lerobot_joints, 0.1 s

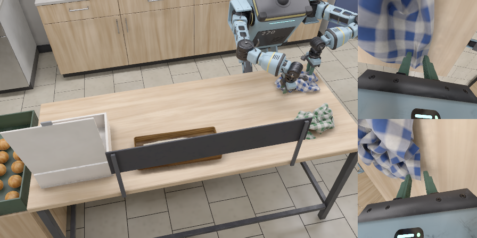R joints 117 18 -91 67 103 -99 -39, 550 -108 36, -34 2 -94, 94 -1 -34, 30. L joints 124 38 -104 124 86 -79 -4, 401 136 14, 0 0 -100, -100 1 0, 28. Torso joints 363. Base. Camera 1960 -990 1386, -69 11 -71, 20 98 -3
{"right_j1.pos": 116.5, "right_j2.pos": 17.6, "right_j3.pos": -91.2, "right_j4.pos": 66.8, "right_j5.pos": 103.2, "right_j6.pos": -98.6, "right_j7.pos": -39.2, "right_grip.pos": 27, "left_j1.pos": 123.9, "left_j2.pos": 37.9, "left_j3.pos": -104.1, "left_j4.pos": 124.1, "left_j5.pos": 85.8, "left_j6.pos": -78.8, "left_j7.pos": -4.2, "left_grip.pos": 26, "t1.pos": 363.0, "forward.pos": 0.0, "left.pos": 0.0, "turn_left.pos": 0.0}

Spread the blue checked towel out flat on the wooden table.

{"right_j1.pos": 116.5, "right_j2.pos": 17.7, "right_j3.pos": -91.2, "right_j4.pos": 66.6, "right_j5.pos": 103.2, "right_j6.pos": -98.7, "right_j7.pos": -39.4, "right_grip.pos": 27, "left_j1.pos": 123.6, "left_j2.pos": 38.2, "left_j3.pos": -104.4, "left_j4.pos": 124.1, "left_j5.pos": 85.4, "left_j6.pos": -78.6, "left_j7.pos": -4.4, "left_grip.pos": 23, "t1.pos": 362.8, "forward.pos": 0.0, "left.pos": 0.0, "turn_left.pos": 0.0}
